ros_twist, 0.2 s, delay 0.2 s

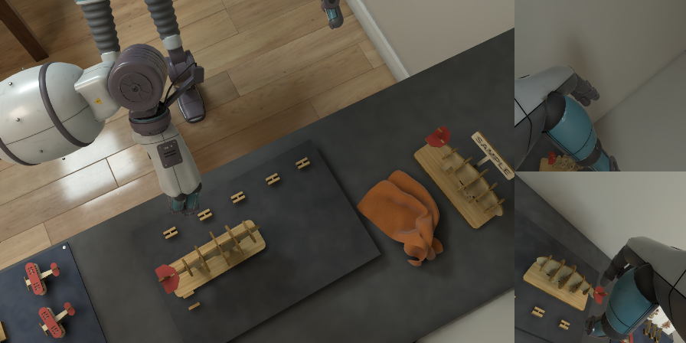R 696 37 1076, 6 -20 -98, 99 15 3, 36, tips 21 19 153, 22 97 155, 9 55 93. L 567 403 1357, 90 37 -23, 38 -93 0, 119, tips 21 14 152, 30 -130 154, 6 -130 154. Camera 965 112 1984, -28 8 -96, 29 96 0

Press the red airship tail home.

finished: true
